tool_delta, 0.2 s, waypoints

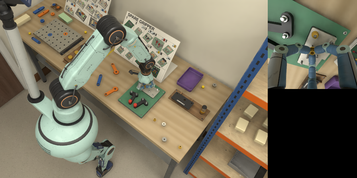R 73 1280 865, 0 100 0, 73 0 69, 12, tips 0 -14 133, 12 7 133, -12 6 133. Base. Camera 1322, 0 83 55, 100 0 0

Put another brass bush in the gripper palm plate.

R500501504499500492488t500505497i492495494m508496494 B500500500
